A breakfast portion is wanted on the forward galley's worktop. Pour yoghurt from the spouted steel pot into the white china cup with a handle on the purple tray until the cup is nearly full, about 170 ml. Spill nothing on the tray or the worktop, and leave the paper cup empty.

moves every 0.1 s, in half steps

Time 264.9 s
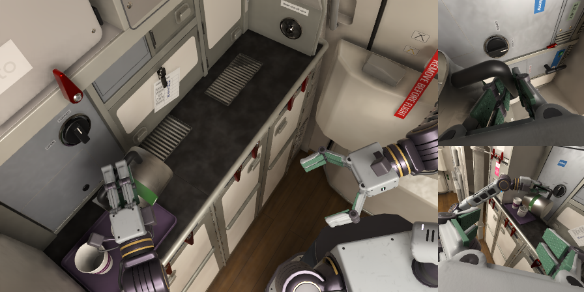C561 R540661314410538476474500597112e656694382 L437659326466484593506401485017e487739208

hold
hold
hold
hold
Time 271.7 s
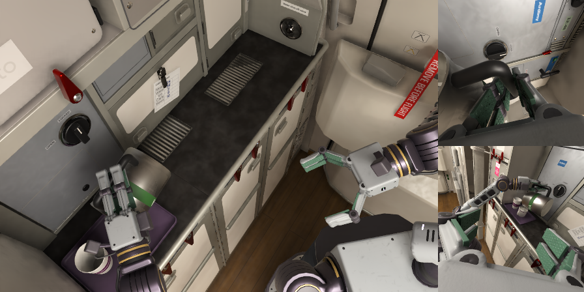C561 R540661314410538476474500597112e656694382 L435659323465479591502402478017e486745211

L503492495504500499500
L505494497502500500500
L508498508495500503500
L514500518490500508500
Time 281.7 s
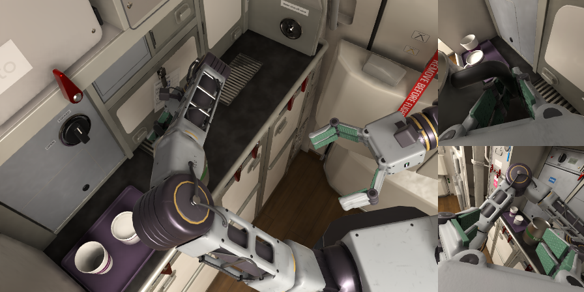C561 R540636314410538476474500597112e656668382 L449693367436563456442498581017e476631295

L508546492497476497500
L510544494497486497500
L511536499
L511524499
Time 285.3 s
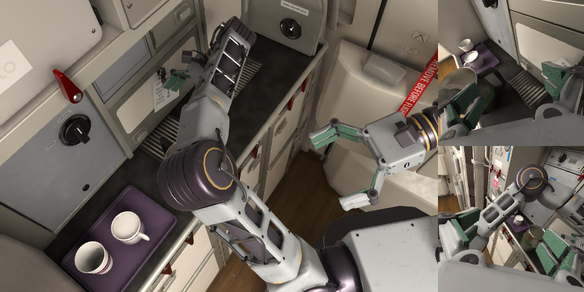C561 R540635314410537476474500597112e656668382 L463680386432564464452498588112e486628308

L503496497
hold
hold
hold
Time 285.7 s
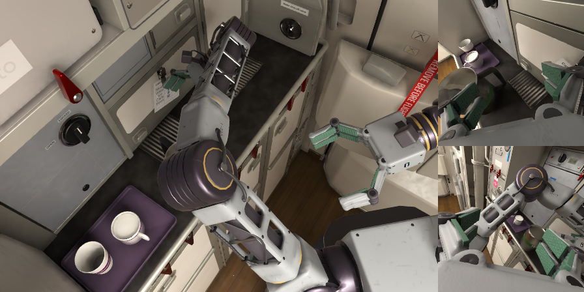C561 R540635314410537476474500597112e656668382 L463680386432564464452498588112e486628308

hold
hold
hold
hold
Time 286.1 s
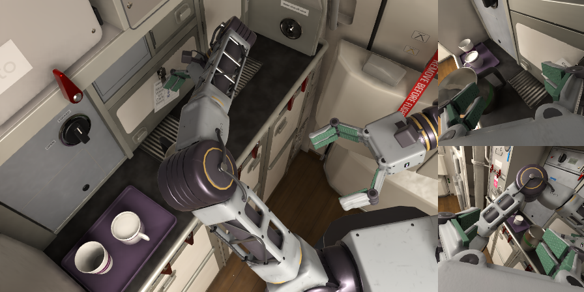C561 R540635314410537476474500597112e656668382 L463680386432564464452498588112e486628308

hold
hold
hold
hold
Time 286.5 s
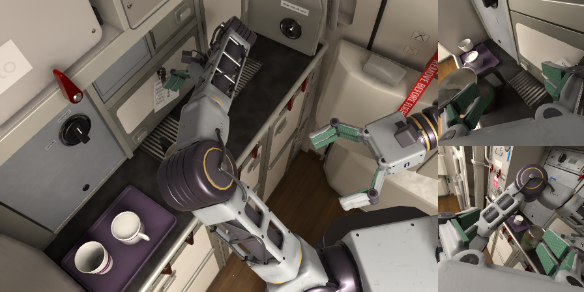C561 R540635314410537476474500597112e656668382 L463680386432564464452498588112e486628308

done
